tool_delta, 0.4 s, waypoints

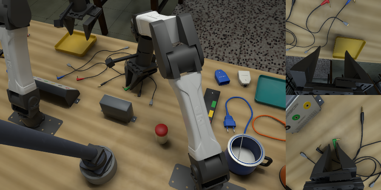R -100 642 550, -25 95 -20, -63 -1 77, 20. L -290 539 735, -3 100 3, -90 -4 44, 75. Camera 659, -6 78 62, 100 8 0

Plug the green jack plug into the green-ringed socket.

R499500503500500500498
